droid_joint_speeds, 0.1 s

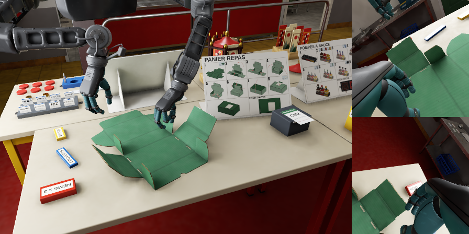R joints 57 52 -73 113 53 -101 129, 464 -237 1049, -10 29 -95, 30 -90 -31, 30, tips 15 25 124, 24 70 126, 6 69 125, -10 41 66. L joints 72 17 -109 69 -70 35 130, 525 -29 927, 1 4 -100, -5 100 4, 30, tips 15 -24 124, 23 -70 125, 6 -69 125, -10 -40 66. Torso joints 527. Base. Camera 1249 -523 1474, -69 51 -51, 61 79 -3

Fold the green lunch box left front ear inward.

[-0.01, 0.00, 0.00, 0.01, 0.00, 0.00, 0.01, 0.69, 0.000, 0.000, 0.000, 0.000, 0.000, 0.000, 0.000, 0.000, 0.000, 0.000, 0.000, 0.000, 0.00, 0.01, -0.01, 0.02, -0.01, -0.01, 0.01, 0.69, 0.000, 0.000, 0.000, 0.000, 0.000, 0.000, 0.000, 0.000, 0.000, 0.000, 0.000, 0.000, 0.000, -0.021, -0.047, 0.09]
